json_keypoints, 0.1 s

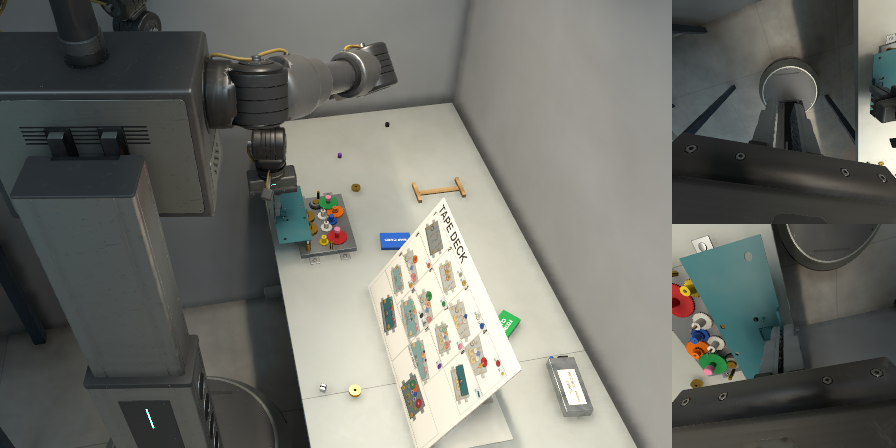R 280 -254 80, 0 0 -100, -17 99 0, 2. L 371 4 314, 0 0 -100, -34 -94 0, 19. Base. Camera -882 -363 1231, 70 -2 -72, -3 -100 1
{"right": {"points": [279.9, -254.1, 200.2, 282.1, -264.8, 80.1, 278.4, -242.7, 80.2]}, "left": {"points": [371.5, 3.6, 434.3, 364.7, -14.2, 314.2, 377.8, 22.1, 314.3]}, "base": [0.0, 0.0, 0.000]}

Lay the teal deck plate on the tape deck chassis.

{"right": {"points": [281.3, -258.8, 201.0, 283.3, -268.6, 81.0, 280.0, -248.9, 81.0]}, "left": {"points": [371.9, 4.4, 434.2, 365.0, -13.5, 314.2, 378.1, 22.8, 314.2]}, "base": [0.1, 0.0, 0.000]}
